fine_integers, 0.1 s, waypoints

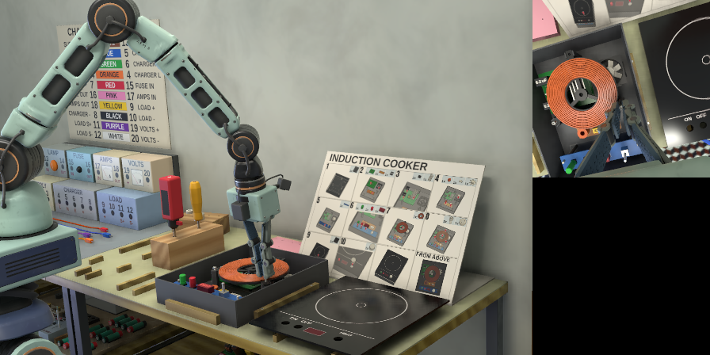R 394 -341 79, 12 -1 -99, 0 -100 0, 7. Base. Camera -723 -1419 613, 71 67 -21, 67 -74 -7
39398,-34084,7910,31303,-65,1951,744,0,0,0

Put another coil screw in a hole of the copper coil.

39427,-34060,7193,31313,86,1873,0,0,8,0
